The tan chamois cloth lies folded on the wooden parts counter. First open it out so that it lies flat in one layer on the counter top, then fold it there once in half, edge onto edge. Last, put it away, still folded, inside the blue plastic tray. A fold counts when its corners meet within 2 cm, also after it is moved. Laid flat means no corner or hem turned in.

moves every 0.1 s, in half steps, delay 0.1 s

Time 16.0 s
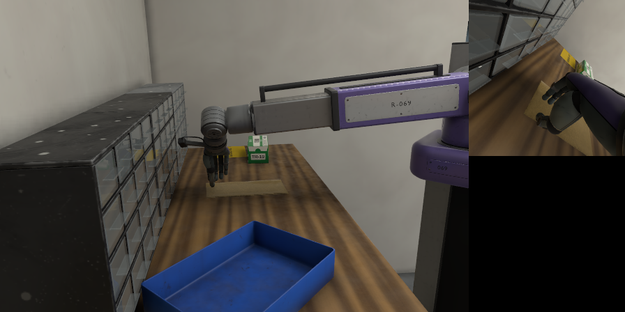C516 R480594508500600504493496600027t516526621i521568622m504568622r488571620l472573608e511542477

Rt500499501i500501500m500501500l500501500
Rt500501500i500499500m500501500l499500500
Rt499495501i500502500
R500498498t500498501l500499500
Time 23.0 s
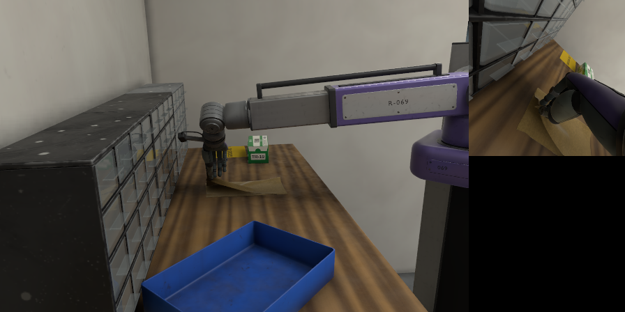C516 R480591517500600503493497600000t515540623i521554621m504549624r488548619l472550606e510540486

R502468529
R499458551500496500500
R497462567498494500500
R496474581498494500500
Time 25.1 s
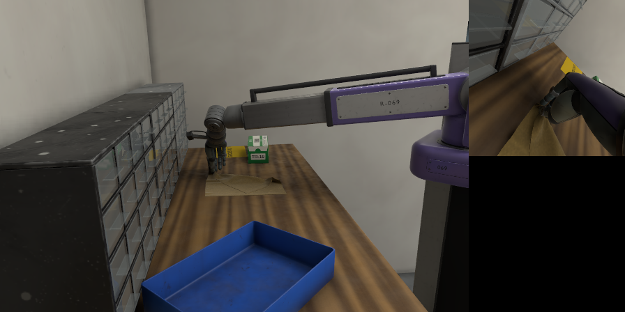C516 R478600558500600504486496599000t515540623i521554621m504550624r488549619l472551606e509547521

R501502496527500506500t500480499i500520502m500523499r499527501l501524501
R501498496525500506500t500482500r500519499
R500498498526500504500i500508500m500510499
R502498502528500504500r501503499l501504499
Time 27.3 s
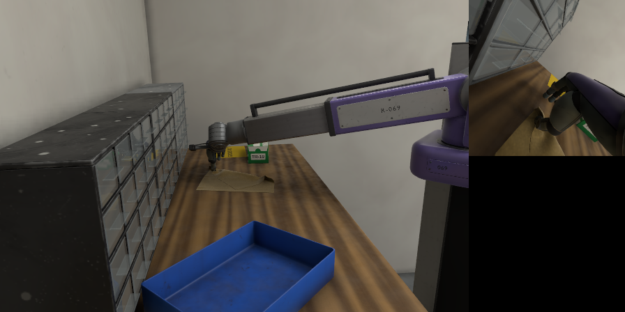C516 R477600572495593537487463592041t515519622i521575623m504575623r488576619l473577607e510558520

R503476497
R504464480498502500500
R509466459494504501500t499500500
R514472438488508499500
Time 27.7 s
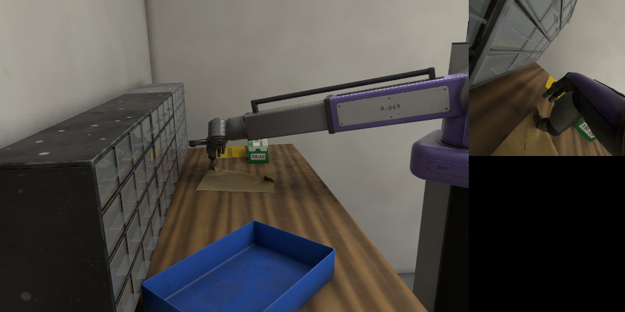C516 R477595570495593536488464592040t516520621i521575623m504575623r488576619l473577607e510555519

R518476420482512500500
R521482406474516498500
R521490398469520499500
R521500398470520497500
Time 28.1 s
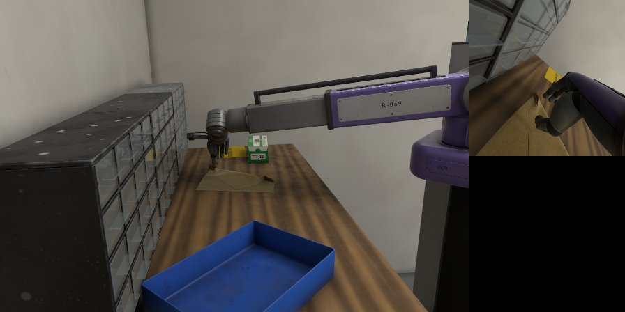C516 R481591554497597524496476597040t515520622i521575623m504575623r488576619l473577607e511547510

R520510400470520497500
R520514410474516498500
R517516422480512498500
R514518438488506499500
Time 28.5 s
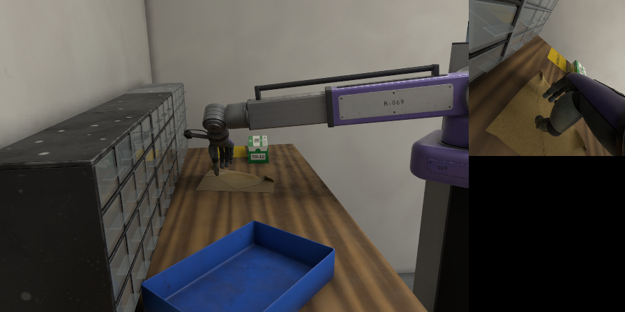C516 R484593536500600506507494600040t515520622i521575623m504575623r488576619l473577607e510543500

R510522455
R508520475
hold
hold
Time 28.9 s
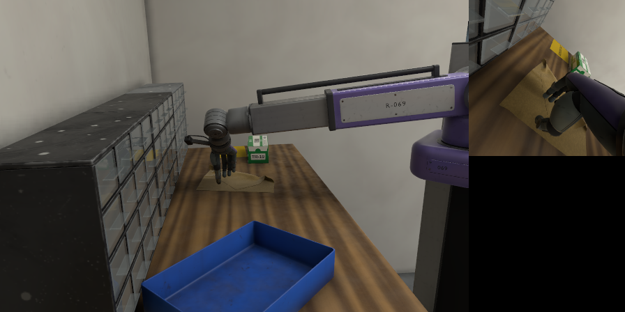C516 R486597528500600503509497600040t515520622i521575623m504575623r488576619l473577607e512545494

hold
R500512498500502498500
R502522498502504498500
R502526498
R502520498
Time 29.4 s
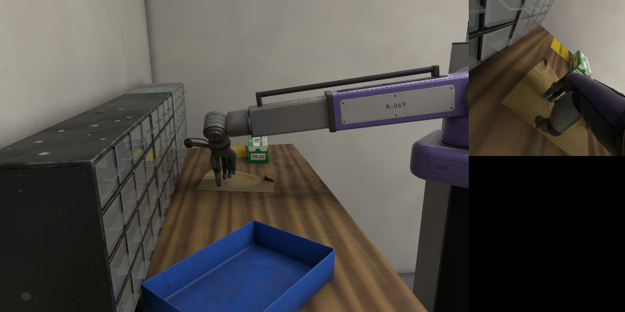C516 R486600527501600503510497599040t515520622i521575623m504575623r488576619l473577607e511547494

R506512491500496500500
R510504484500490500500
R516502475500486500500t500499501
R519502469500484500500
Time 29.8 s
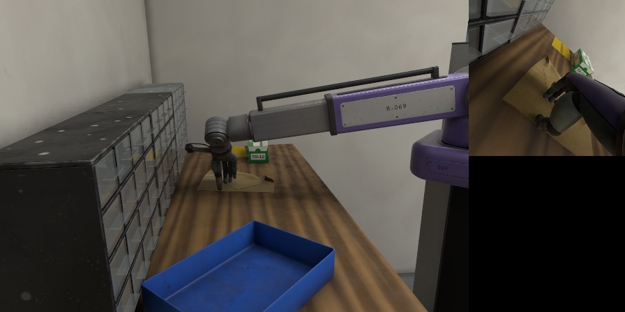C516 R487602526501600504508496600038t515522621i521575623m504575623r488576619l473577607e512549492

R522502464500482500500t500497501
R523502460500480500500t499496501
R523502460500482500500t499495501
R520502464500482500500t499494502
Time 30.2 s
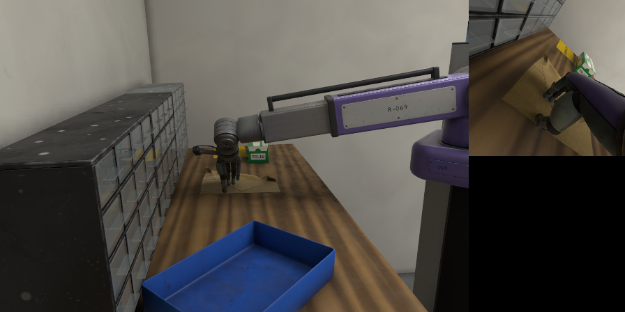C516 R490602520500600504497496600037t516523621i521575623m504575623r488576619l473577607e519549487

R519502469500484500500
R516502473500486500500t499494502
Rt499494501
Rt498493501
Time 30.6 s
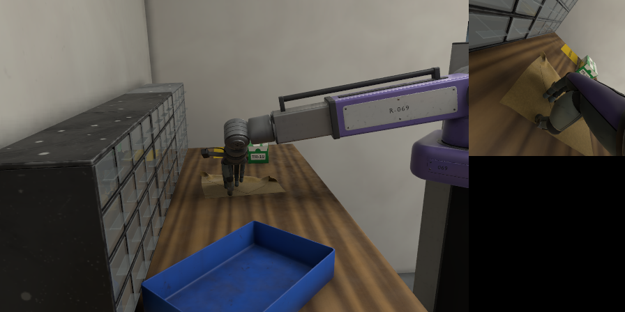C516 R493602515500600504487496599038t516522622i521575623m504575623r488576619l473577607e526549483

R500504498
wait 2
R502494498t500502500i500495500m500497500r500496500l500496501
R502486498i500497500m500499500r500493500l500493501
R502474498502506500500t501508498i500495499m500498499r500493500
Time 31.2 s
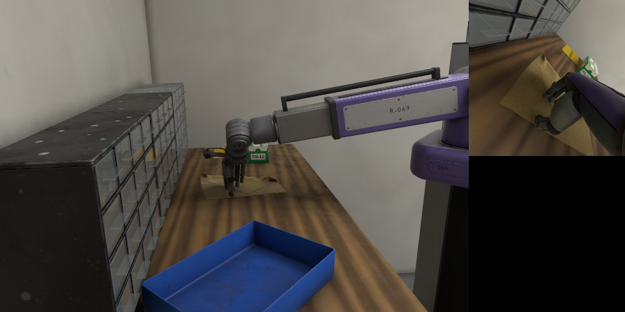C516 R494602513499600503485497599039t515521622i521575623m504575623r488576619l473577607e527548482

R504470499502516500500t500503500i500498500m500498500r500499500l500499500
R511472498500528500500t500502499i500497500m500499500r500499500l500499500
R518480500500534498500t500505499i500496500m500499500r500497500l500497500
R525486499500538498500t500500501i500501500m500499500r500501500l500501500
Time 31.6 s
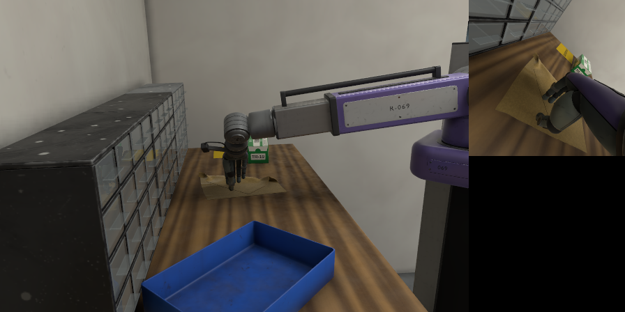C516 R495597513500600504494496600031t515525622i521570623m504572623r488570619l473572608e525545481

R527492500502540498500t500499500i500502500m500498500
R527494500502540500500r500503500
R527496500500540500500t500499500
R527498500500540500500
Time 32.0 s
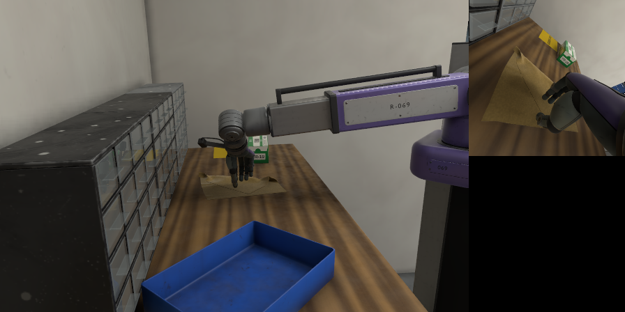C516 R500595513501600505520495598030t515525622i521570623m504570623r488571620l472573608e522543481

R529498500500540498500
R529500500500540498500
R527504500500538498500
R520512500500530498500
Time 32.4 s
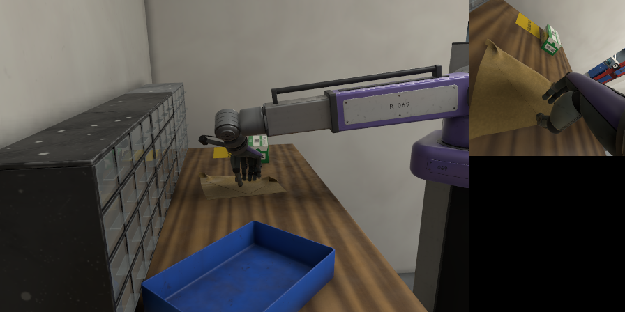C516 R505595513502600504545495589030t515525622i521570623m504570623r488571620l472573608e520543482

R515518499500520498500
R508514500500510500500
hold
R500500500
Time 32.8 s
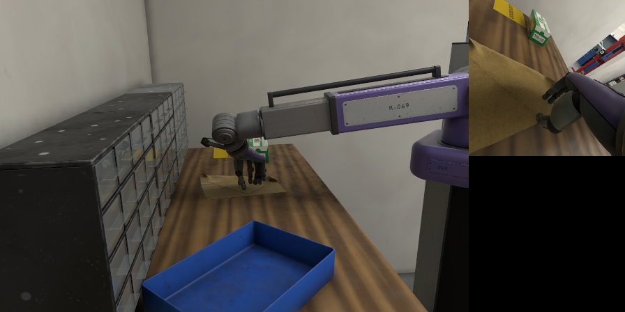C516 R508598513504600504559494581030t515525622i521570623m504570623r488571620l472573608e518546483

R500500500500500500500
hold
R502504500502506500500
R504512499502514498500
R506516499502516498500
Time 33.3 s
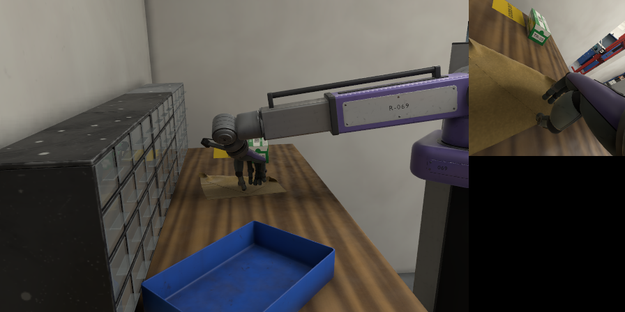C516 R508598513503600505560494580030t515525622i521570623m504570623r488571620l472573608e518546484

R504516501
R502512500
hold
hold
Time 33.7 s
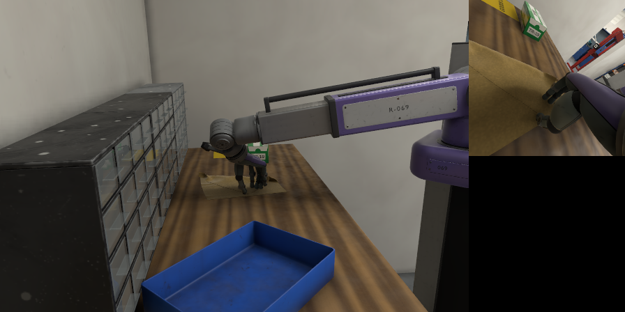C516 R509602513504600505565493575030t515525622i521570623m504570623r488571620l472573608e516549484

hold
R503498503
R507498508
R508498510498500502500
R510498510
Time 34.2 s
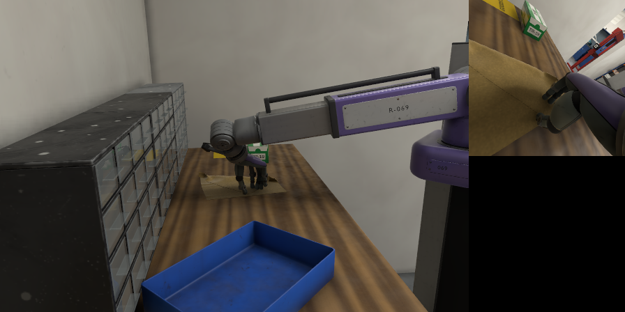C516 R509602514504600505565493576030t515525622i521570623m504570623r488571620l472573608e517549485

R510498510
R510498510
hold
R503500503
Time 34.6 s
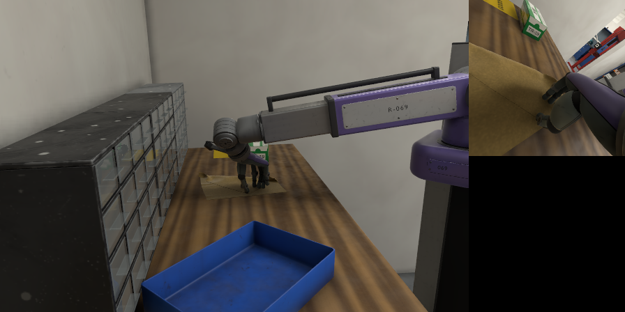C516 R511602516504600504565494576030t515525622i521570623m504570623r488571620l472573608e518549487

hold
hold
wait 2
R502500500495500505500t500501500i500499500r500499500l500502500
R502502500487500511500t500504500i500496500m500497500r500496500l500498500
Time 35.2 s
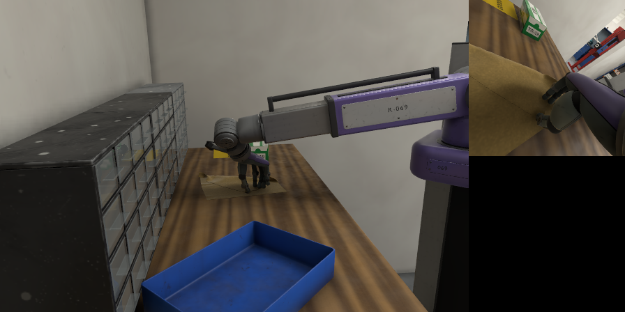C516 R511602516504600504565494576030t515525622i521570623m504570623r488571620l472573608e519549487

R503502503t500505500i500495500m500496500r500495500
R502500500495500505500t500505500i500495500m500496500r500495500l500497500
R502500500t500504500i500494499m500496500r500495500l500496500
Rt500504500i500494499m500496500r500495500l500496500
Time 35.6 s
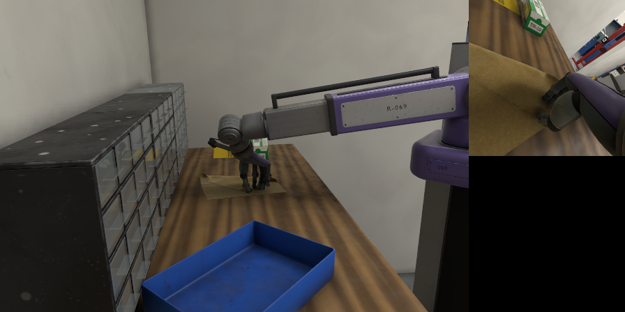C516 R511602516499600498565502576022t515529622i521566623m504567623r488566620l472571608e521548490

Rt500504500i500495499m500496500r500495500l500495500
R502498500498500502500t500504500i500498500m500496500r500495500l500495500
Rt500504500i500499500m500496500r500495500l500494500
R503498503t500504500m500496500r500495500l500494500
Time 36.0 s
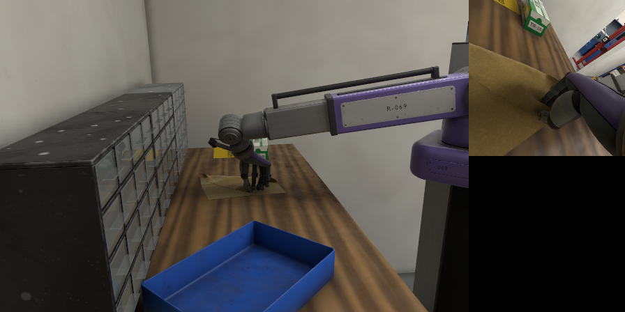C516 R512602516498600498565503576013t515533622i521560622m504562623r488560620l472566608e522547490

Rt500504500i500498500m500496501r500495500l500494500
R502500502498500502500t500504500i500496499m500496500r500495500l500494499
R502500500t500505500i500496499m500495500r500495500l500494499
R502500500498500502500t500505500i500496499m500494500r500495500l500495499
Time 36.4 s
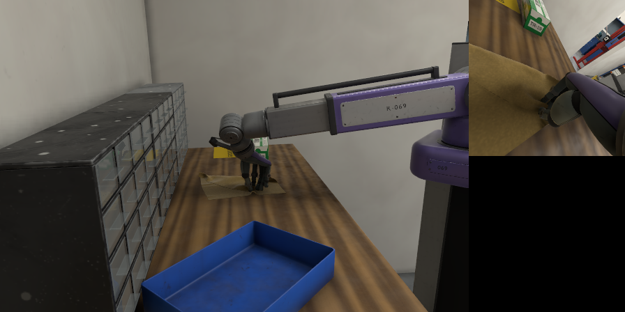C516 R512602517497600497565504576005t515538622i521559622m504557623r488554620l472558608e522547491

Rt500505500i500498500r500495500l500499500
R502500500500500502500t500506500m500495500
Rt500506499i500497499m500494499l501500500
R500500500i500496499l501498500
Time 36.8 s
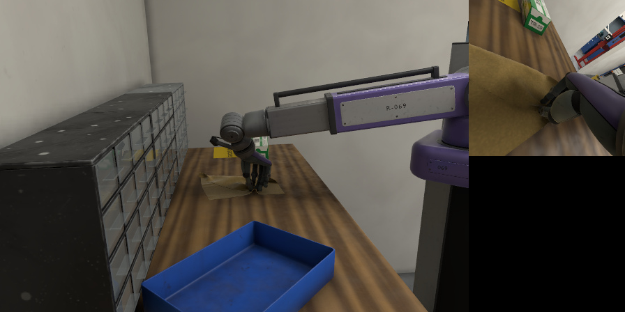C516 R512602517497600496565505576000t515540623i521556621m504553624r488549620l472554607e523547491

Rt499502499l500496499
Ri500497499
Ri500495499l500497499
Ri500495498
hold
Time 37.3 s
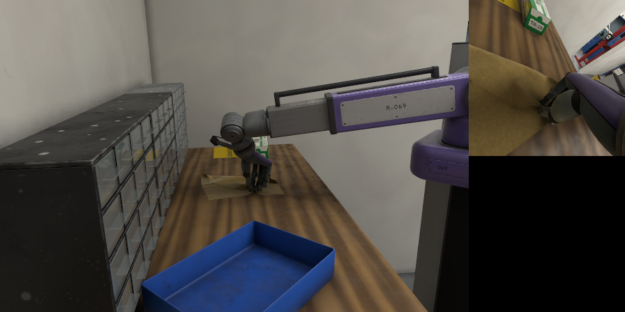C516 R512602517496600496565506576000t515540624i522555621m503550624r488548620l472551606e523547491

Ri499495498
Ri499505501
Ri499506502
hold
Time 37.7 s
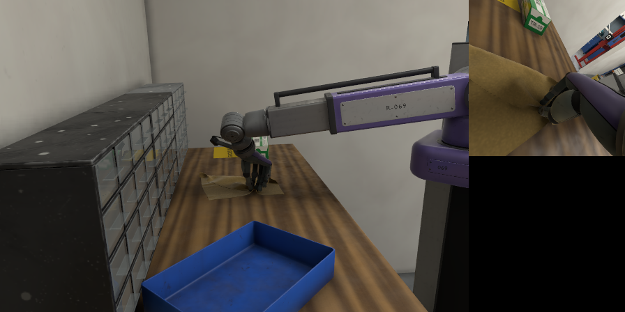C516 R512602517496600496565506576000t515540624i522554621m503550624r488548620l472550606e523547491

hold
Ri500499500
Ri500496499
R502492500i500495499
R504484501
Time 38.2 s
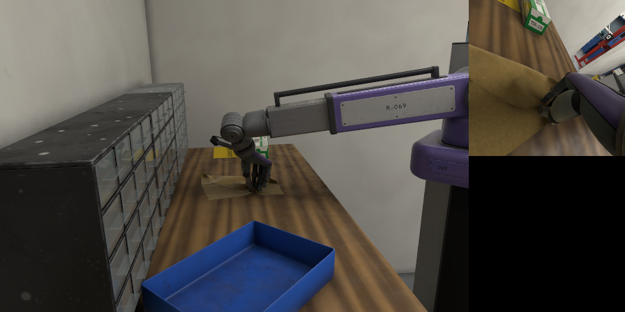C516 R512602517496600496565506576000t515540623i521558622m503550624r488548620l472550606e523547491

R505474505i500497499
R508468508i500496499
R510466510
R512468511i500498499
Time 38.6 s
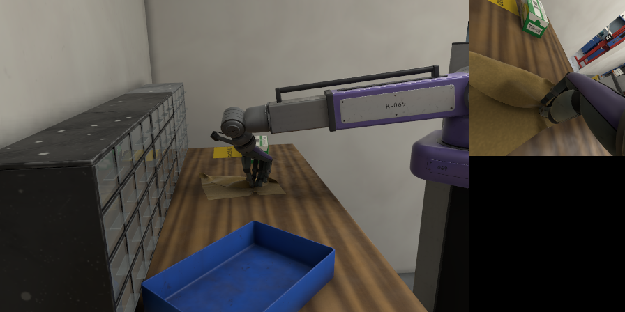C516 R513598518496600496565506576000t515540624i521556621m503550624r488548620l472550606e524543492

R508478508i500496499
R505488505
Ri500503501
Ri500501500
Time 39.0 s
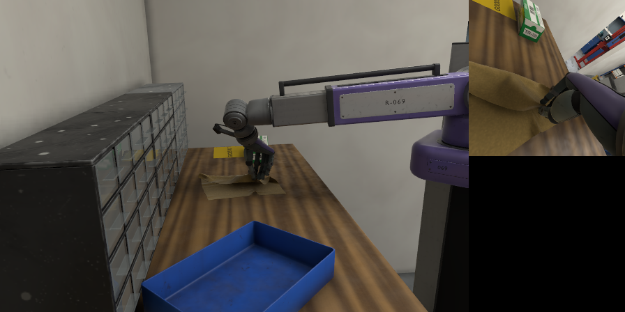C516 R514594519496600496565506576000t515540624i521555621m503550624r488548620l472550606e526540493

Ri500497499
hold
Ri499503500
Ri499504501
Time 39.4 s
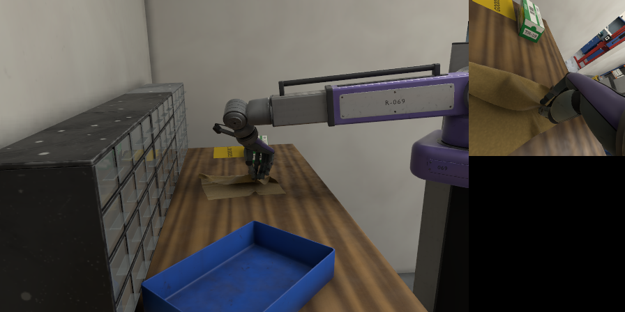C516 R514594520496600496565506576000t515540624i522555621m503550624r488548620l472550606e526539494

R505492503500496500500
R515478514500486500500i500502501
R526464528502478498500
R534456542502470498500i500498499
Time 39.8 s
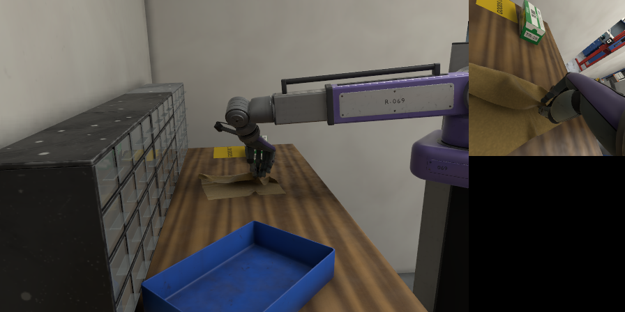C516 R516591521497600495561506579000t515540623i521560622m503550624r488548620l472550606e527538494

R537462553502466498500i500496499
R537472564504464499500i500497499
R535484571504464499500i500502500
R533492575504464499500
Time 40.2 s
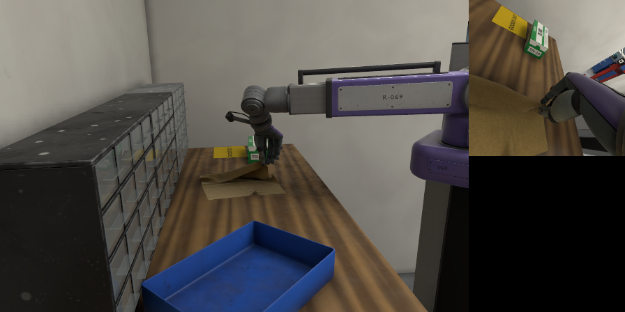C516 R523585532499600497542504591000t515540623i521557621m503550624r488548620l472550606e538533499

R530504576504464501500i500503501
R526514576504464501500i500502501
R520524574504464499500
R513534571504464499500i500498499
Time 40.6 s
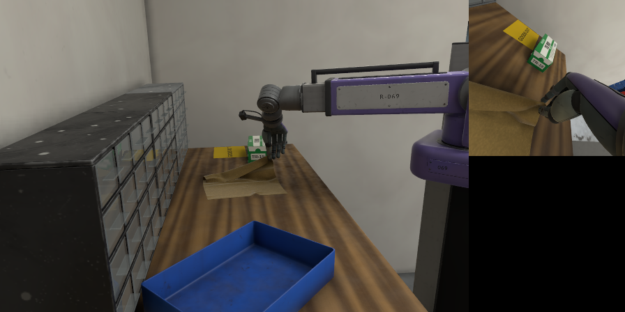C516 R528586547499600498519502598000t515540623i521561622m503550624r488548620l472550606e549533509

R508544563504468499500i500496499
R507550553502478500500i500498499
R505550540502488500500i500501500
R503542523
